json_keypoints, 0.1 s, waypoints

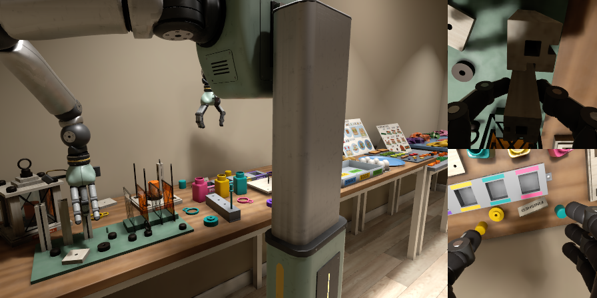R 505 -195 328, 0 0 -100, 27 96 0, 84, tips 0 -51 145, 23 49 147, 0 51 147, -23 49 147. L 424 383 107, 0 1 -100, 99 -15 0, 18, tips 0 19 144, 23 -100 132, 0 -17 145, -23 -97 134. Base. Camera -416 543 426, 74 -65 -18, -66 -75 -2
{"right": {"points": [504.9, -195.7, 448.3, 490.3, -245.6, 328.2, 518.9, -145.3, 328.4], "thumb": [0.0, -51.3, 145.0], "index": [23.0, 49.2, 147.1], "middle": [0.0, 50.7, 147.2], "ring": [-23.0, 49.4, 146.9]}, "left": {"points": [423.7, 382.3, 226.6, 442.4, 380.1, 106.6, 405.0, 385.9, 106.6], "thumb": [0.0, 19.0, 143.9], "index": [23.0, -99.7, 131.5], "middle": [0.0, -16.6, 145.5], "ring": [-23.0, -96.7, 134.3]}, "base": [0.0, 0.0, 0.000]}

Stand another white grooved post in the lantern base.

{"right": {"points": [504.1, -197.6, 448.3, 489.9, -246.2, 327.5, 518.8, -145.1, 329.2], "thumb": [0.0, -51.7, 145.0], "index": [23.0, 49.0, 147.1], "ring": [-23.0, 49.2, 146.8]}, "left": {"points": [423.1, 381.9, 238.0, 434.5, 380.9, 118.0, 411.8, 384.4, 118.0], "thumb": [0.0, -10.9, 128.0], "index": [23.0, -93.9, 136.4], "middle": [0.0, 26.0, 117.6], "ring": [-23.0, -92.1, 137.9]}, "base": [0.3, 0.2, 0.000]}
